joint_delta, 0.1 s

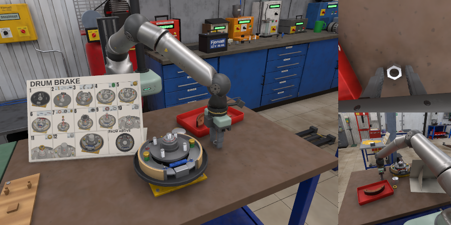R joints -3 66 33 68 -36 56 -47, 653 225 17, 0 0 -100, 100 -5 0, 38. Torso joints 587. Camera 1232 -169 487, -84 31 -44, 37 93 -6

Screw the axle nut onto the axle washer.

R499502499500499497501500
